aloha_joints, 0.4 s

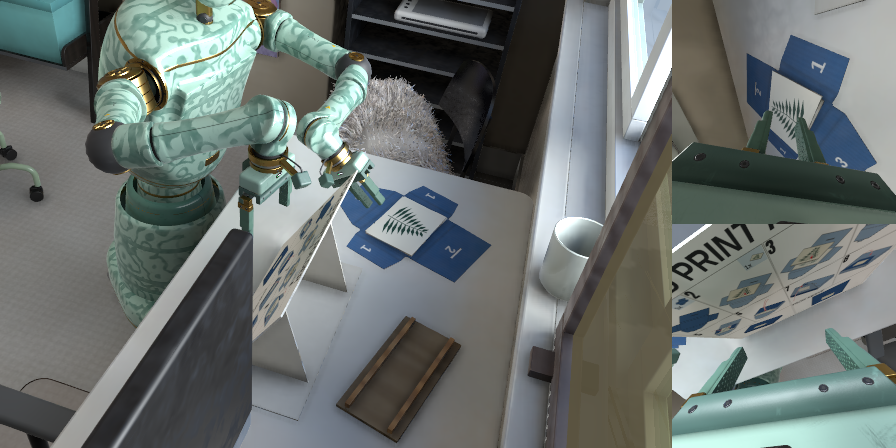R joints 129 53 -90 83 -132 138 159, 578 -356 244, 0 0 -100, 0 -100 0, 110. L joints 103 1 -90 83 80 -117 27, 650 -25 99, 67 19 -72, -75 12 -66, 32. Torso joints 151. Base. Camera 1115 -1160 1065, -33 68 -65, 86 50 9
[1.797, 0.016, -1.573, 1.452, 1.399, -2.039, 0.470, 0.29, 2.251, 0.928, -1.571, 1.450, -2.296, 2.400, 2.783, 1.00, 0.151, 0.000, 0.000, 0.000]

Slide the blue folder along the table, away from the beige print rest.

[1.829, 0.054, -1.609, 1.448, 1.504, -1.981, 0.583, 0.29, 2.251, 0.927, -1.571, 1.450, -2.296, 2.400, 2.783, 1.00, 0.151, 0.000, 0.000, 0.000]
